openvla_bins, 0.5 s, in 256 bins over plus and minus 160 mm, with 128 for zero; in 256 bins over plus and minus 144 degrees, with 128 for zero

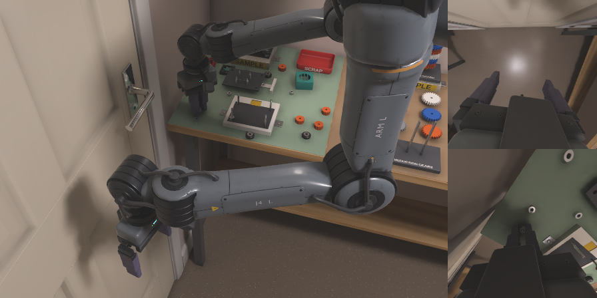R -70 -118 1264, 0 69 72, 84 -39 37, 16. L -146 196 894, 0 69 72, 47 -64 61, 94. Base. Camera 852, 0 -69 -72

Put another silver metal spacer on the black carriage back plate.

130 120 120 128 128 128 1 128 128 128 128 128 128 255 128 128 128
